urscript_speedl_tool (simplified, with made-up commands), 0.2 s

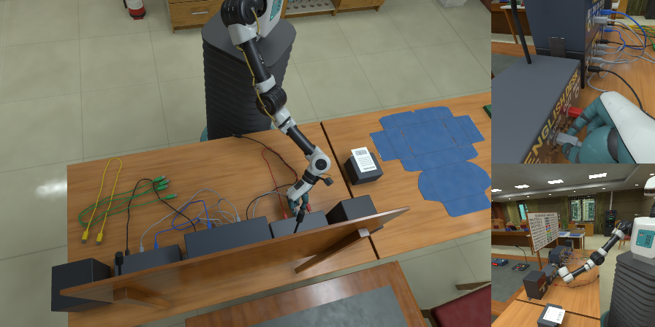R 309 1176 378, 17 78 -60, -96 0 -27, 0, tips 14 36 123, 16 58 125, 7 45 63, -10 43 55, -22 42 51. Base. Camera 1231, 7 89 45, 100 -8 0

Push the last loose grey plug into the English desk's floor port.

speedl(in_tool([0.002, -0.001, 0.004, 0.00, 0.00, 0.00]), a=5)
rq_move(255)
set_thumb([0.000, 0.000, 0.000])
set_index([0.000, 0.000, 0.000])
set_middle([0.000, 0.000, 0.000])
set_ring([0.000, 0.000, 0.000])
set_little([0.000, 0.000, 0.000])
set_base([0.000, 0.000, 0.00])
